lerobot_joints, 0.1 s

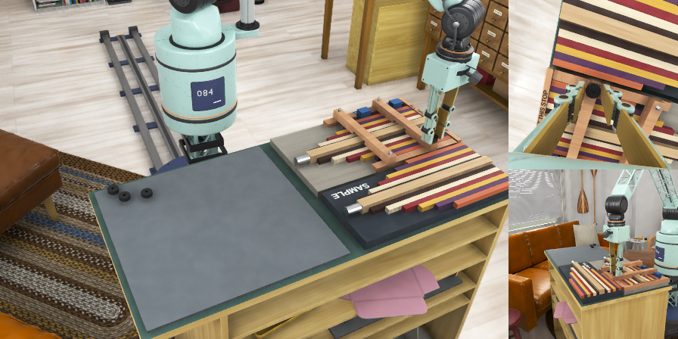R joints -34 48 88 0 44 20, 757 482 94, 0 0 -100, 23 -97 0, 35. Torso joints 100. Camera 1735 -456 927, -74 29 -61, 37 93 0
{"j1.pos": -33.5, "j2.pos": 48.1, "j3.pos": 87.7, "j4.pos": 0.0, "j5.pos": 44.5, "j6.pos": 20.5, "grip.pos": 20, "t1.pos": 99.6}

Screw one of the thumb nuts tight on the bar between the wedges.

{"j1.pos": -33.6, "j2.pos": 48.1, "j3.pos": 87.7, "j4.pos": -0.2, "j5.pos": 44.4, "j6.pos": 0.1, "grip.pos": 20, "t1.pos": 99.6}
